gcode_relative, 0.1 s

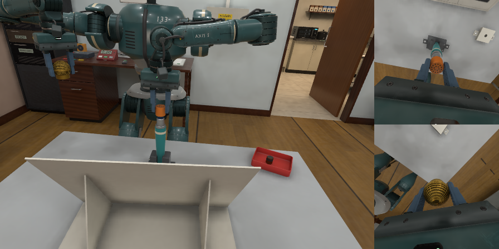R 328 -243 311, 1 1 -100, 79 -62 0, 53. L 401 108 235, 0 -1 -100, 0 -100 1, 31. Base. Camera 1036 227 506, -89 -5 -45, -8 100 5

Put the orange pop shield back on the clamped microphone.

T1 G91 G1 X0.0 Y0.0 Z0.0 A0.0 B0.0 C0.0 S43.9
T2 G91 G1 X0.0 Y0.0 Z0.0 A0.0 B0.0 C0.0 S26.1
